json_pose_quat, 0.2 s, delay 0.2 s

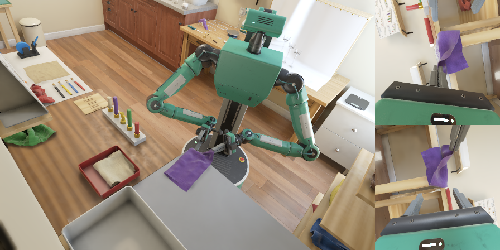R 396 -116 769, 100 -5 -1, 1 -1 100, 79. L 458 -12 834, 76 -63 -13, 14 36 -92, 2. Base. Camera 1306 21 1727, -72 -17 -67, -35 92 14
{"right": {"position": [0.396, -0.116, 0.769], "rotation": [0.509, 0.516, 0.486, 0.488], "gripper": 0.079}, "left": {"position": [0.458, -0.012, 0.834], "rotation": [0.385, -0.188, 0.729, -0.534], "gripper": 0.002}, "base": [0.000, 0.000, 0.000]}

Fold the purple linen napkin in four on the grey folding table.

{"right": {"position": [0.396, -0.117, 0.769]}, "left": {"position": [0.459, 0.002, 0.818], "rotation": [0.314, -0.243, 0.680, -0.616], "gripper": 0.000}}
